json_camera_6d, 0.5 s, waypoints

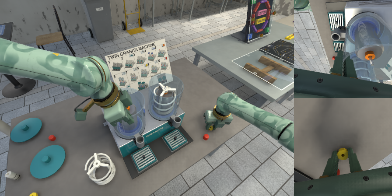R 333 153 720, 1 66 75, 100 5 -5, 23. L -57 70 456, 34 57 75, -26 -71 66, 4. Base. Head 0 49. Camera 657, 0 -66 -75
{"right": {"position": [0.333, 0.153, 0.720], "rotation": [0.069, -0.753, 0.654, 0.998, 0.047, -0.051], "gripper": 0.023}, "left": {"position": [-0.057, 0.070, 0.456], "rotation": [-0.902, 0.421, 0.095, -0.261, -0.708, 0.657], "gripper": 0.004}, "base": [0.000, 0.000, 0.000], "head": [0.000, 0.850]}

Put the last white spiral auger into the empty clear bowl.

{"right": {"position": [0.332, 0.153, 0.722], "rotation": [0.069, -0.752, 0.656, 0.998, 0.046, -0.052], "gripper": 0.000}, "left": {"position": [-0.059, 0.070, 0.459], "rotation": [-0.902, 0.422, 0.088, -0.261, -0.696, 0.669], "gripper": 0.020}, "base": [0.000, 0.000, 0.000], "head": [-0.001, 0.850]}
